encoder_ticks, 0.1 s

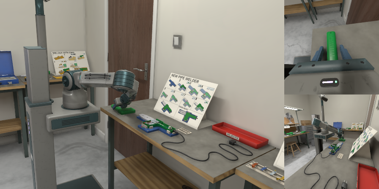R joints 73 80 66 134 -50 29 115, 391 77 22, 0 76 -65, 100 -1 0, 54. Torso joints 513. Base. Camera -381 -1398 575, 53 80 -26, 84 -54 4
2880,2955,2800,3573,1475,2379,3358,54,513,0,0,2048

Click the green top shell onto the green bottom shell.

2878,2957,2794,3570,1472,2376,3355,54,513,0,0,2048
